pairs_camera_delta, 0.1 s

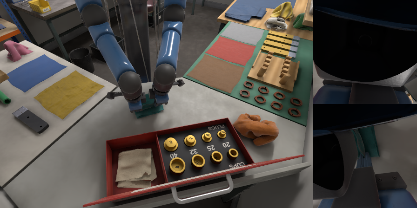R -89 21 763, 0 41 91, 20 89 -40, 3. L 4 -5 779, -12 44 89, -19 -89 41, 4. Base. Camera 625, -2 -64 -77

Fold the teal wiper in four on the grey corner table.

R: position x=+2 y=+3 z=-4 rotation rx=-0.3 ry=-0.3 rz=+0.2 grip=+23 | L: position x=+1 y=+1 z=-2 rotation rx=+0.0 ry=-0.1 rz=+0.0 grip=+22 | base forward=+0 left=+0 turn_left=+0.0
